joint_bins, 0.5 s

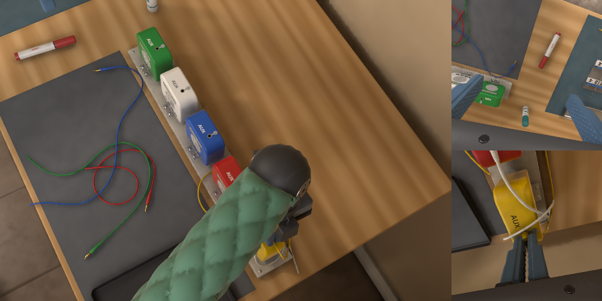R joints 90 43 -92 60 79 -94 113, 981 -526 118, -5 -23 -97, 99 -11 -3, 6. L joints 95 25 -80 86 -87 102 -119, 854 29 300, 0 0 -100, 0 100 0, 110. Torso joints 657. Camera 764 -611 1004, 25 28 -93, 83 -56 6

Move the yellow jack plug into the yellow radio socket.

128 128 128 128 128 128 128 63 128 128 128 128 128 128 128 255 128
